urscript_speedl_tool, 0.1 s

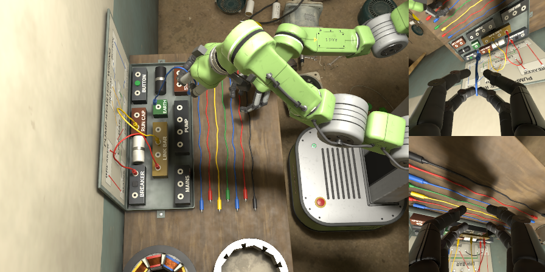R 91 1189 532, -42 87 -26, 52 0 -85, 35, tips 18 -26 147, 18 25 147, -18 26 147, -18 -25 147. L -47 885 460, -45 86 24, -48 0 -88, 22, tips 18 19 147, 18 -19 147, -18 -8 144, -18 8 144. Base. Camera 1274, -2 94 33, 100 2 0

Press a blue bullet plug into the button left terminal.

speedl(in_tool([0.000, 0.000, 0.000, 0.00, 0.00, 0.00]), a=5) # right
rq_move(183) # right
set_thumb([0.000, 0.000, 0.000]) # right
set_index([0.000, 0.000, 0.000]) # right
set_middle([0.000, 0.000, 0.000]) # right
set_ring([0.000, 0.000, 0.000]) # right
speedl(in_tool([0.093, -0.010, -0.044, 0.00, 0.00, 0.00]), a=5) # left
rq_move(211) # left
set_thumb([0.000, 0.000, 0.000]) # left
set_index([0.000, 0.000, 0.000]) # left
set_middle([0.000, 0.000, 0.000]) # left
set_ring([0.000, 0.000, 0.000]) # left
set_base([0.000, 0.000, 0.00])
